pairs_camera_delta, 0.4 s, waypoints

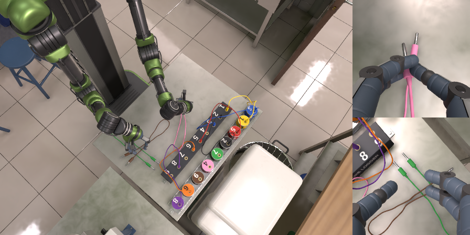R -175 150 1204, 17 66 73, -96 26 -2, 36, tips 0 -27 145, 12 26 147, -12 26 146. L 40 -90 1399, 0 -28 96, 99 11 3, 0, tips 0 6 143, 12 1 145, -12 -16 147. Base. Camera 1369, 1 -33 -94

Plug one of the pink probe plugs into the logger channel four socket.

R: position x=+0 y=+0 z=+0 grip=+1 thumb thumb_x=+0 thumb_y=+0 thumb_z=+0 index index_x=+0 index_y=+0 index_z=+0 middle middle_x=+0 middle_y=+0 middle_z=+0 | L: position x=+38 y=+36 z=-82 rotation rx=-24.1 ry=+10.5 rz=-22.6 thumb thumb_x=+0 thumb_y=-8 thumb_z=-4 index index_x=+0 index_y=+6 index_z=-3 middle middle_x=+0 middle_y=+12 middle_z=-4 | base forward=+0 left=+0 turn_left=+0.0
